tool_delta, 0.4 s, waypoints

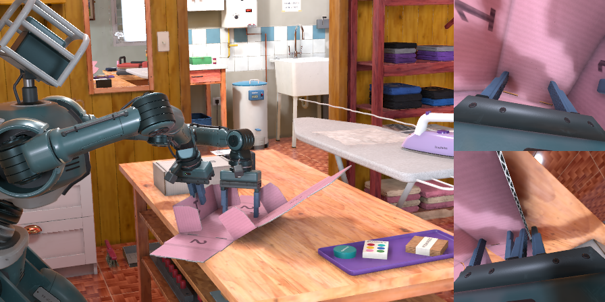R -92 520 1839, 16 93 34, -91 1 41, 11. L 25 561 1839, -3 100 -8, -95 0 31, 82. Base. Camera 577, -1 20 98, 100 3 0

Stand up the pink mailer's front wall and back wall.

R498489498498500499490 L499502511499501500501 B500500500
